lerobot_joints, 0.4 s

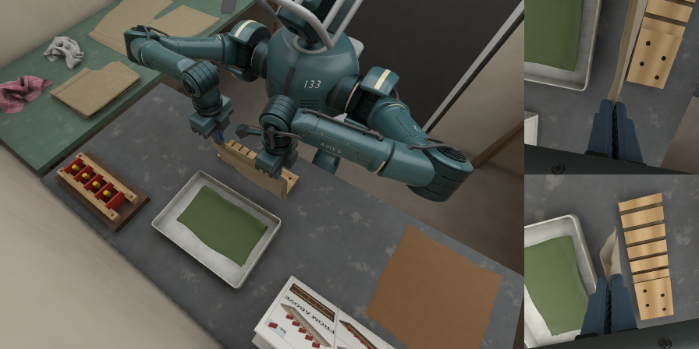R joints 112 32 -83 111 -66 101 -8, 361 -91 1001, 0 0 -100, -100 0 0, 3. L joints 118 36 -89 112 116 -97 -12, 364 105 1002, 2 0 -100, -100 1 -2, 2. Torso joints 267. Base. Camera 642 282 1576, -38 -31 -87, -57 82 -4
{"right_j1.pos": 112.1, "right_j2.pos": 32.4, "right_j3.pos": -82.7, "right_j4.pos": 111.0, "right_j5.pos": -65.5, "right_j6.pos": 100.7, "right_j7.pos": -8.2, "right_grip.pos": 3, "left_j1.pos": 117.5, "left_j2.pos": 35.6, "left_j3.pos": -88.9, "left_j4.pos": 112.3, "left_j5.pos": 116.2, "left_j6.pos": -96.7, "left_j7.pos": -12.0, "left_grip.pos": 2, "t1.pos": 266.8, "forward.pos": 0.0, "left.pos": 0.0, "turn_left.pos": 0.0}

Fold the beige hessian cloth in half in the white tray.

{"right_j1.pos": 110.9, "right_j2.pos": 31.6, "right_j3.pos": -83.5, "right_j4.pos": 104.1, "right_j5.pos": -71.0, "right_j6.pos": 101.0, "right_j7.pos": -14.9, "right_grip.pos": 0, "left_j1.pos": 115.9, "left_j2.pos": 32.9, "left_j3.pos": -89.4, "left_j4.pos": 104.3, "left_j5.pos": 111.4, "left_j6.pos": -97.1, "left_j7.pos": -17.5, "left_grip.pos": 5, "t1.pos": 266.8, "forward.pos": 0.0, "left.pos": 0.3, "turn_left.pos": 0.0}
